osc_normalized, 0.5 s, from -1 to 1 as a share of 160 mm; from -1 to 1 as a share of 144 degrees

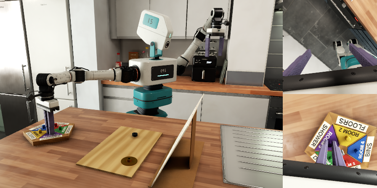R 194 -772 39, 0 0 -100, -97 -25 0, 14. L 363 250 376, 0 0 -100, 0 -100 0, 128. Base. Camera 1263 -991 488, -78 57 -25, 59 81 0

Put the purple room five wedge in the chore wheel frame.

[0.001, 0.000, 0.002, 0.000, 0.000, 0.000, 0.38, 0.000, 0.000, 0.000, 0.000, 0.000, 0.000, -1.00, 0.000, 0.000, 0.000]
